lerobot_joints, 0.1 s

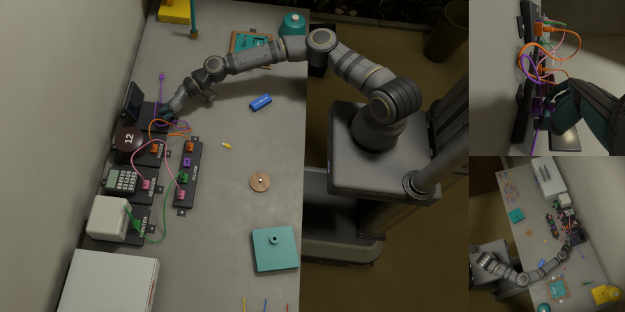R joints 52 97 80 71 -12 23 -133, 696 11 37, 79 13 -60, 14 92 38, 0, tips 12 30 90, 17 47 93, 5 38 53. Torso joints 542. Base. Camera 437 622 1047, 2 -44 -90, -99 -12 4
{"j1.pos": 52.4, "j2.pos": 96.9, "j3.pos": 79.5, "j4.pos": 70.6, "j5.pos": -12.2, "j6.pos": 23.0, "j7.pos": -133.0, "grip.pos": 0, "thumb_x.pos": 11.7, "thumb_y.pos": 29.8, "thumb_z.pos": 90.2, "index_x.pos": 17.1, "index_y.pos": 47.3, "index_z.pos": 93.0, "middle_x.pos": 5.4, "middle_y.pos": 37.5, "middle_z.pos": 52.9, "t1.pos": 542.0, "forward.pos": 0.0, "left.pos": 0.0, "turn_left.pos": 0.0}

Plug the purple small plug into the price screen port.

{"j1.pos": 52.4, "j2.pos": 97.1, "j3.pos": 79.5, "j4.pos": 70.6, "j5.pos": -12.2, "j6.pos": 23.0, "j7.pos": -133.1, "grip.pos": 0, "thumb_x.pos": 15.7, "thumb_y.pos": 39.8, "thumb_z.pos": 86.2, "index_x.pos": 17.8, "index_y.pos": 37.4, "index_z.pos": 87.0, "middle_x.pos": 5.5, "middle_y.pos": 37.5, "middle_z.pos": 52.9, "t1.pos": 541.9, "forward.pos": 0.0, "left.pos": 0.1, "turn_left.pos": 0.0}
